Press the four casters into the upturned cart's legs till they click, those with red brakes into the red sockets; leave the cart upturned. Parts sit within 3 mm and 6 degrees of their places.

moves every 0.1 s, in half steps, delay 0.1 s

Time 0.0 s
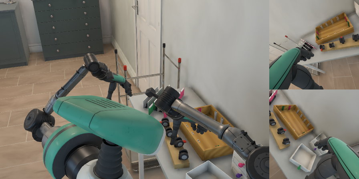C529 R541657446500600501579499561096t515488623i521606624m504606625r487607622l472604602e573619363 L479656512501600500421501439096t515512623i521394624m504394625r487393622l472396602e399665480

hold
R499492498 L499492498
R498478497e497486499 L498478497e507490503
R496462498502500499500e492470495 L496462498502500499500e507476503
R496448498e490460495 L498446497e507462503
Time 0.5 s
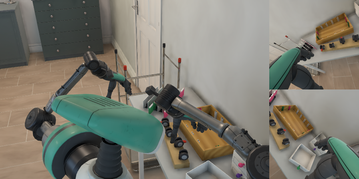C529 R541652446501600501579499561096t515488623i521606624m504606625r487607622l472604602e572616362 L478651512502600501421502439096t515512623i521394624m504394625r487393622l472396602e400663481

R498448497e490462495 L498448497e505456504
R500454500e490460495 L500454500e502458499
R501462502e490460495 L501462502e498458497
R501460502e490458495 L501458502e498458497
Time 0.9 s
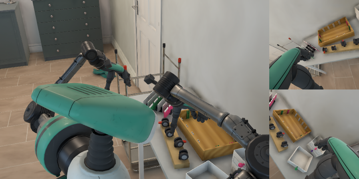C529 R540642446501600501579498561096t515488623i521606624m504606625r487607622l472604602e570607361 L478641511502600501421502439096t515512623i521394624m504394625r487393622l472396602e401653481

R500458500e491458494 L500458500e499456498
R502460499e491462494 L502462499e501460497
R503468501e492466495 L503468501e503466498
R504480502498500501500e495472496 L504478502e506480498
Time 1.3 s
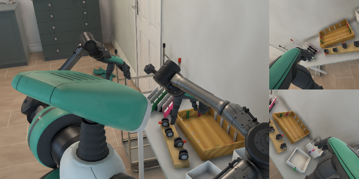C529 R540634446501600501579498561096t515488623i521606624m504606625r487607622l472604602e568599360 L478633511501600501421502439096t515512623i521394624m504394625r487393622l472396602e401644480

R501496502e500488500 L504494502498500501500e507496500
L501502502
hold
hold
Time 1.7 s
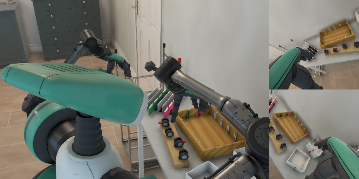C529 R541634446500600500579499561096t515488623i521606624m504606625r487607622l472604602e568598360 L479633512501600500421500439096t515512623i521394624m504394625r487393622l472396602e402644480

hold
hold
R500498500 Lr500504501
Li501500500m501500500r500524499l501512505
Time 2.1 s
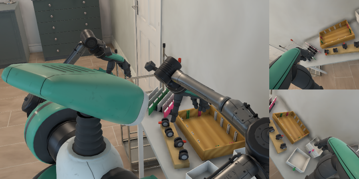C529 R541633446500600501579499561096t515488623i521606624m504606625r487607622l472604602e568598360 L479632512501600500421501439096t515512623i521394624m504394625r487394622l472396602e402644480

Li502500500m502500500r501557481l505543504
Li502500500r502558455l507562480
Lr503535451l505547456
Lr501509470l502519459
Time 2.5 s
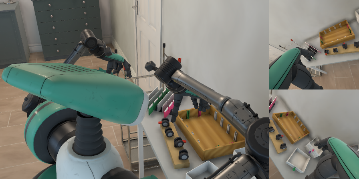C529 R541633446500600501579499561096t515488623i521606624m504606625r487607622l472604602e568598360 L479632512501600500421501439096t515512623i523395624m506394625r490460580l478460583e402644480

Ll500501478
Lr500500498l501500495
Lr500500498l501500498
L502500499500504500500l501500498
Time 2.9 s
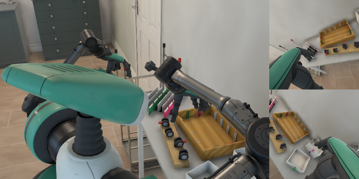C529 R541633446500600501579499561096t515488623i521606624m504606625r487607622l472604602e568598360 L479632512501600500421501439096t515512623i523394624m506394625r490460570l479462562e402644480

L508506497501510502500r500500498
L514514496500518504500r500500498e507506503
L520520494499528506500l500499499e513508506
L526526493499536506500e516508506
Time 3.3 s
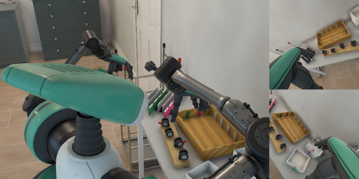C529 R541633446500600501579499561096t515488623i521606624m504606625r487607622l472604602e568598360 L481635511498600500414499450096t515512623i523394624m506394625r490460567l479461560e403645481

L533532488500544504500r500499499e516508506
L538536485500552504500e519512507
L544538483502560503500e525510510
L550540482503566501500e529506512
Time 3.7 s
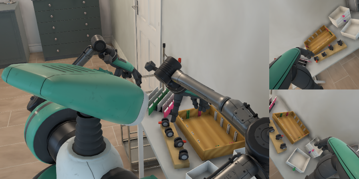C529 R541633446501600501579499561096t515488623i521606624m504606625r487607622l472604602e568598360 L489643509495600503401495485096t515512623i523394624m506394625r490460567l479461559e408646483

L557544477505568497500e531508511
L560544475505572492500e534510512
L563544471507574488500e534506512
L566544469507574486500e535502513
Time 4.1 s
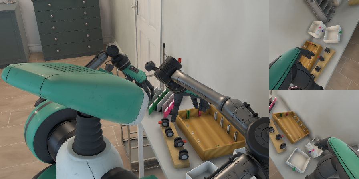C529 R541633446500600501579499561096t515488623i521606624m504606625r487607622l472604602e568598360 L502652504501600508407498537096t515512623i523394624m506394625r490460567l479461559e415647485

L565540468510572482500e536498512
L565540468509570477500e536496512
L563538469508566476500e534492512
L560538468508562476500e535490510
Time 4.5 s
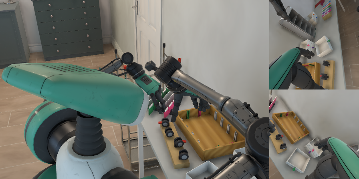C529 R541633446500600501579499561096t515488623i521606624m504606625r487607622l472604602e568598360 L517661497521597509438506578096t515512623i523394624m506394625r490460567l479461559e423647488

L557532470510556475500e533486510
L552530474511550474500e530484509
L545530478510546475500e527486509
L540526484509540477500e523484506
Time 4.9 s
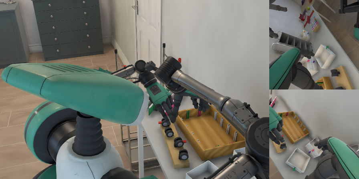C529 R541633446500600501579499561096t515488623i521606624m504606625r487607622l472604602e568598360 L529667491541591505473507596096t515512623i523394624m506394625r490460567l479461559e430644490

L533524488510534479500e520484506
L528518491509528480500e518484505
L522516493506522484500e514488503
L517512496507516488500e511490502
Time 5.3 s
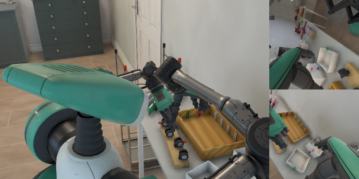C529 R541633446500600501579499561096t515488623i521606624m504606625r487607622l472604602e568598360 L536671489553584501494503600096t515512623i523394624m506394625r490460567l479461559e434641491

L512508497506512491500e508492502
L506506498503508493500e506496501
hold
hold
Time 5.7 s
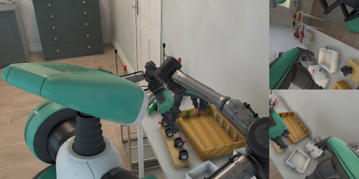C529 R541633446500600501579499561096t515488623i521606624m504606625r487607622l472604602e568597360 L538673489558582499501500600096t515512623i523394624m506394625r490460567l479461559e435639491

L503510498t500499500i500503501m500501500
L508524497t500494501i500510501m500507500
L511544498t500488501i500514501m500512500
L514558500t500486501i501512500m500512500
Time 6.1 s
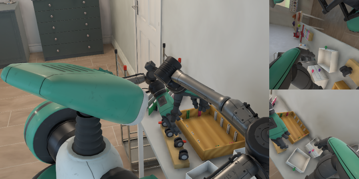C529 R541633446500600501579499561096t515488623i521606624m504606625r487607622l472604602e568597360 L540678489558582500501500600087t515505624i523405626m506401625r490460567l479461559e436641491

L518574498t500488500i501510500m500512500
L519582497t500495500i500504500m500505500
L518580498t500495500i500503500m500505500e522524493
L514566500t500495500m500501500r500500499
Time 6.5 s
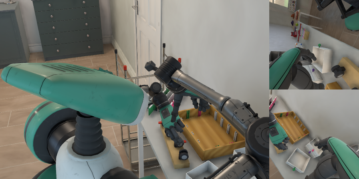C529 R541633446500600501579499561096t515488623i521606624m504606625r487607622l472604602e568597360 L544695488557582499501500600067t515494624i524414626m506411625r490460567l479461559e441647490

L510548501t500487500i499505500m500505500r500500497l500500498
L506534498t500498500i500501500m500502500r500500499l500501500
L503516498t500503500i500499500r500500501l500500501
hold
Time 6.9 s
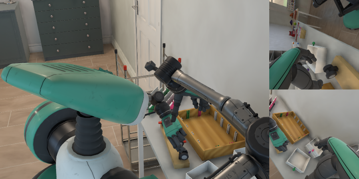C529 R541633446500600501579499561096t515488623i521606624m504606625r487607622l472604602e568597360 L545702488557582499500500600059t515489625i524416626m506415625r490460565l479461559e443650488

hold
hold
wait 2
L501514502t500495500i500504500m500505500
L504530502
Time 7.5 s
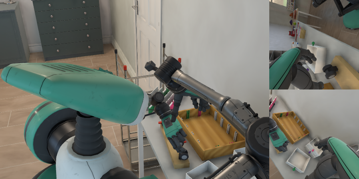C529 R541633446500600501579499561096t515488623i521606624m504606625r487607622l472604602e568597360 L545703489557582500500500600060t515490624i524416626m506416625r490460566l479461560e443651488

L508544502501500502500i500504500m501505500
L508550502t500496500i500505500m501505500
L507546500t500496500i500505500m500505500
L506536501t500496500i500505500m500505500
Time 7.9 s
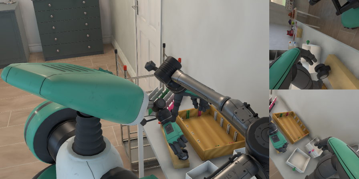C529 R541633446500600501579499561096t515488623i521606624m504606625r487607622l472604602e568597360 L547713489557582500500500600047t515485625i524422626m507423625r490460566l479461560e447655486

L504518500t500496500i500506500m500505500
Lt500496500i500506500m500505500
Lt500496500i500506500m500505500
Lt500496500i500506500m500505500
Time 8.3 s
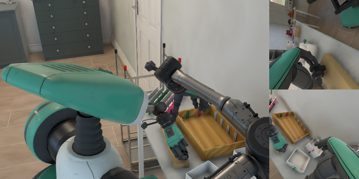C529 R541633446500600501579499561096t515488623i521606624m504606625r487607622l472604602e568597360 L548716489557582500500500600036t515480625i524429626m506429625r490460566l479461560e448656486

Lt500495500i500506500m500505500
Lt500499500i500502500m500501500
Lt500494499i500504499m500502499r500500499l500500499
Lt501488497i499506498m500505498r500500497l501500497
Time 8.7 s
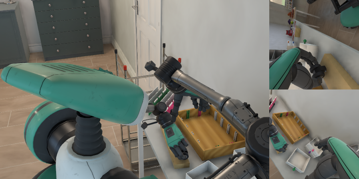C529 R541633446500600501579499561096t515488623i521606624m504606625r487607622l472604602e568597360 L548716489557582500500500600033t515479625i524431626m506431626r490460566l478461560e448656486

Lt501485496i499508497m500507497
Lt501486497i499508498r500500497l501499497
Lt500485497i499510498m499508498r500500497
Lr500500497l500500498
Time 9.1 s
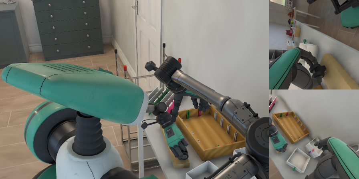C529 R541633446500600501579499561096t515488623i521606624m504606625r487607622l472604602e568597360 L548716489557582500500500600031t516477624i524432626m507432625r490460562l479460556e448656486

L500496500r500500497l500500498
L500484500
L498468501t501485497i499509498r500499497l500499498e492482510
L498452501
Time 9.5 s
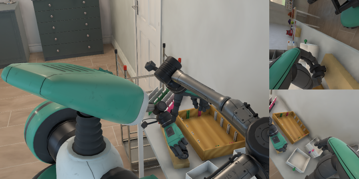C529 R541633446500600501579499561096t515488623i521606624m504606625r487607622l472604602e568598360 L548713489557582500500500600031t515478624i524432626m506432625r490460559l479460553e447654487

L495438503
L484420513500498500500r500499498l500499498
L469410525500494500500
L443418544499490498500
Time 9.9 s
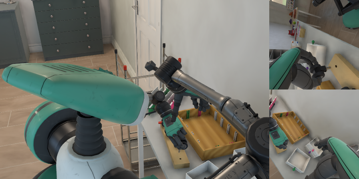C529 R541633446500600501579499561096t515488623i521606624m504606625r487607622l472604602e568598360 L544697492557582501498500600031t515478624i524432626m506433625r490458556l478458551e442648489

L422430560499486498500r499498499e420458509
L409444569499482498500
L405450571499482498500
L405454574500482500500
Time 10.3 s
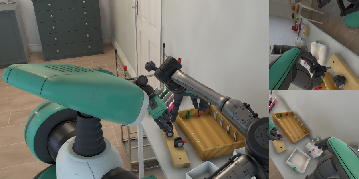C529 R541633446500600501579499561096t515488623i521606624m504606625r487607622l472604602e568598360 L526684506558581508486500599031t515478624i524432626m506433625r490457556l478458551e424640490

L405454574502482499500
L405454574502482499500
L405454574500482500500
L405454574500484500500
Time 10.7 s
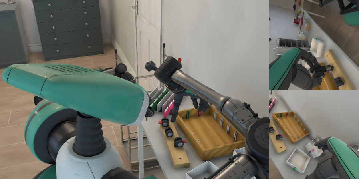C529 R541633446500600501579499561096t515488623i521606624m504606625r487607622l472604602e568598360 L505674522557581516473500596031t515478624i524432626m506433625r490457556l478458551e410633487

L405454574501484497500
L406454573499482498500
L408454571500482500500
L420460564502484499500
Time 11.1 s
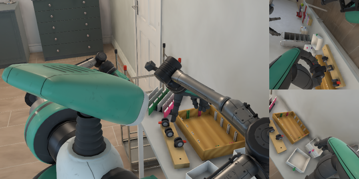C529 R541633446500600501579499561096t515488623i521606624m504606625r487607622l472604602e568598360 L485665537555580523461500592031t515478624i524432626m506433625r490457556l478458551e404629484

L432466553502486499500
L451474539500490500500
L467482526501494502500
L483492514501496502500
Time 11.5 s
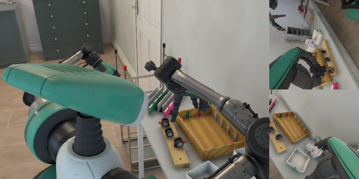C529 R541633446500600501579499561096t515488623i521606624m504606625r487607622l472604602e568598360 L473659547554579528454500589031t515478624i524432626m506433625r490457556l478458551e403628483

hold
hold
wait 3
B501502500
B502507499
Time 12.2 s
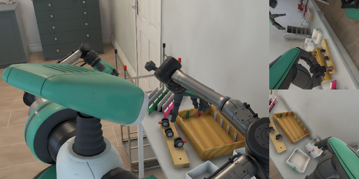C529 R541633446500600501579499561096t515488623i521606624m504606625r487607622l472604602e568598360 L472659547554580528453500589031t515478624i524432626m506433625r490457556l478458551e403628484

B503512498
B504517497
B505522496
B507527495
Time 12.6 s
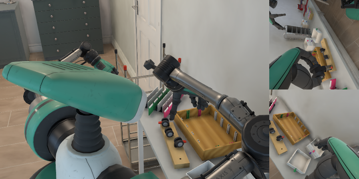C529 R539633451500600501579499561096t515488623i521606624m504606625r487607622l472604602e565598365 L471659552554580528454500589031t515478624i524432626m506433625r490457556l478458551e401628490

B508532495
B509536494
B510540493
B512543492
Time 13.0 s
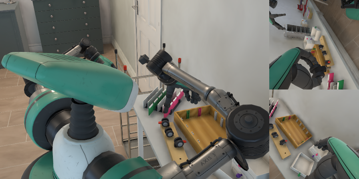C529 R535633463500600501580499560096t515488623i521606624m504606625r487607622l472604602e559598378 L469659565554580527456500590031t515478624i524432626m506433625r490457556l478458551e397628506

B513547492
B513551492
B514555491
B515557490
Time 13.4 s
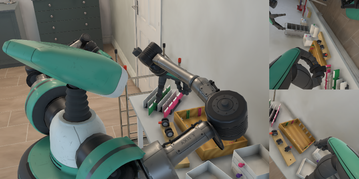C529 R529633481500600501582499558096t515488623i521606624m504606625r487607622l472604602e550598396 L465659585555580526458500591031t515478624i524432626m506433625r490457556l478458551e392628528

B515560490
Lt500484497 B516562489
B517564489
B517566489
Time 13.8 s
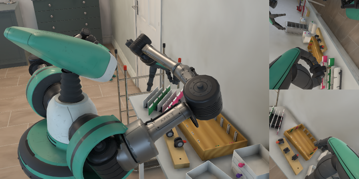C529 R522633504501600501584499555096t515488623i521606624m504606625r487607622l472604602e541598418 L462659610556580524461500592031t515478625i524432626m506432625r490457556l478458551e387628555

B517567489
B518568488
B518568488
B518569488
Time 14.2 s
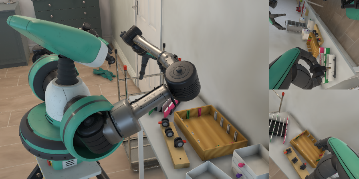C529 R515633529501600501585499552096t515488623i521606624m504606625r487607622l472604602e531598443 L458659637556580522464500593031t515478625i524433626m506432626r490457556l478458551e382628585

B518568489
B518567489
B517566489
B517565488
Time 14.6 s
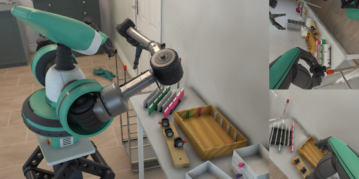C529 R509633555501600500587499549096t515488623i521606624m504606625r487607622l472604602e522598469 L456659665557580520467500594031t515478625i524433626m506432626r490457556l478458551e378628616

B517564489
B516562490
B515559490
B515556490
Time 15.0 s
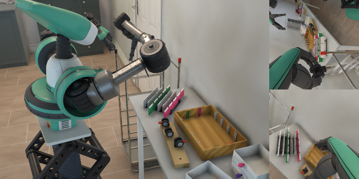C529 R504633580501600500589499546096t515488623i521606624m504606625r487607622l472604602e514598492 L455659691558580518470500595031t515478625i524433626m506432626r490457556l478458551e375628643

B514553491
B513550492
B512546492
B511543493
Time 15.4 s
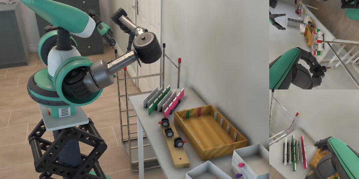C529 R501633600501600500590499544096t515488623i521606624m504606625r487607622l472604602e509598511 L454659712558580517473500596031t515478625i524433626m506432626r490457556l478458551e373628666

B509539493
B508534494
R500498496 B508529495
B507525496
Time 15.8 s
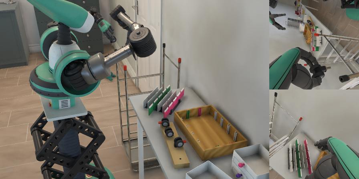C529 R498633614501600500591499542096t515488623i521606624m504606625r487607622l472604602e505598525 L454659728559580515474500597031t515478625i524433626m506432626r490457556l478458551e373628682

B505520496
B504515497
B503510499
B501506500
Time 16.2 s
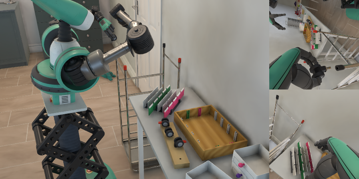C529 R498633621501600500591499541096t515488623i521606624m504606625r487607622l472604602e504598531 L455659735559580515475500597031t515478625i524433626m506432626r490457556l478458551e372628689

hold
hold
hold
Lt502484496m500507497
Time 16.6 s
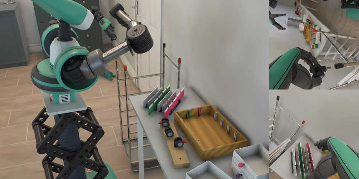C529 R497633622501600500591499541096t515488623i521606624m504606625r487607622l472604602e503598531 L454659736559580515475500597031t515478625i524433626m506432626r490457556l478458551e372628690

hold
hold
hold
hold
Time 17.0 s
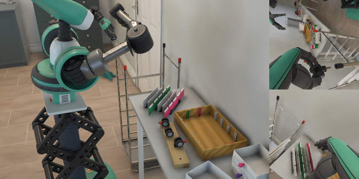C529 R497633622501600500591499541096t515488623i521606624m504606625r487607622l472604602e504598531 L454659736559580515475500597031t515478624i524432626m506432625r490457556l478458551e372628690

L510500493503500501500
L518504488504500502500
L523516488504500502500
L524528489504500502500
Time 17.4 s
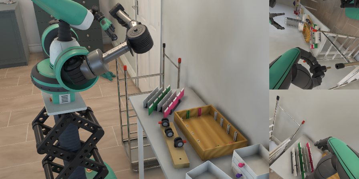C529 R497633622501600500591499541096t515488623i521606624m504606625r487607622l472604602e504598531 L457660735558580517475498597031t515478624i524432626m506432625r490457556l478458551e372628690

L517532494
L509528499
L503514501
hold
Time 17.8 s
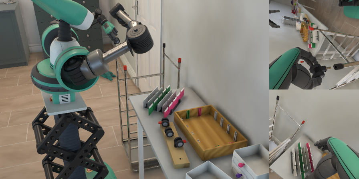C529 R497633622501600500591499541096t515488623i521606624m504606625r487607622l472604602e504598531 L460666734557580517475496597031t515478624i524432626m506432625r490457556l478458551e374629690

L499498498
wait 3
L500500500
L500504500501502502500
L500508500
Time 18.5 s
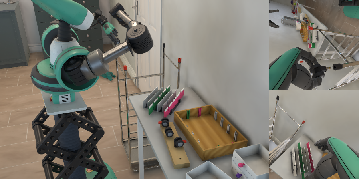C529 R497633622501600500591499541096t515488623i521606624m504606625r487607622l472604602e504598531 L460667734557580518475496597031t515478624i524432626m506432625r490457556l478458551e374629690

L500508500
L500508500
L500508500501500502500
L500508500
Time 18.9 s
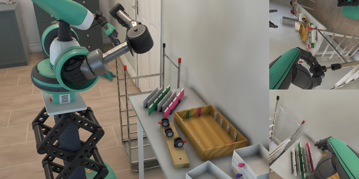C529 R497633622501600500591499541096t515488623i521606624m504606625r487607622l472604602e504598531 L460669734557581517476496597031t515478624i524432626m506432625r490457556l478458551e374630690

L500508500
L500508500
L499508498
L499508498
